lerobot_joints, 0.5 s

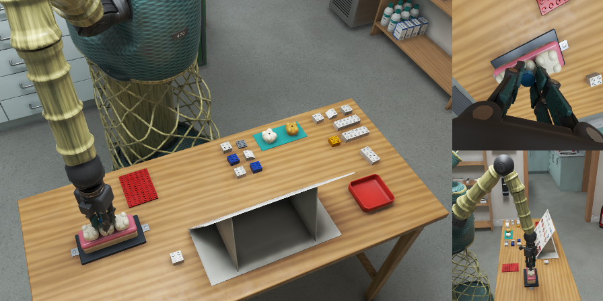R joints 145 24 -25 126 -20 -13 45, 495 -503 121, 0 -1 -100, 87 50 -1, 22. Torso joints 641. Base. Camera 1195 -675 1204, -48 42 -77, 65 76 1
{"j1.pos": 145.0, "j2.pos": 24.5, "j3.pos": -24.7, "j4.pos": 126.2, "j5.pos": -19.8, "j6.pos": -12.9, "j7.pos": 45.4, "grip.pos": 20, "t1.pos": 641.4, "forward.pos": 0.0, "left.pos": 0.0, "turn_left.pos": 0.0}

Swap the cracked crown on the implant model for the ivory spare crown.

{"j1.pos": 149.0, "j2.pos": 32.6, "j3.pos": -21.5, "j4.pos": 126.1, "j5.pos": -49.7, "j6.pos": -18.2, "j7.pos": 8.5, "grip.pos": 11, "t1.pos": 640.6, "forward.pos": 0.2, "left.pos": 0.0, "turn_left.pos": 0.0}
